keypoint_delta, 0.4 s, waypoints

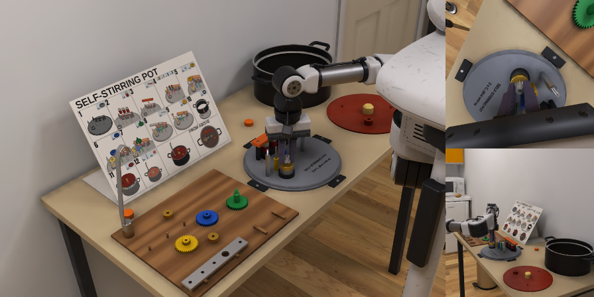R 130 766 1123, 0 100 0, -99 0 -11, 15. Base. Camera 835, -3 54 84, 100 6 0

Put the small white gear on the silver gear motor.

R500507500515500501485500499 B500500500
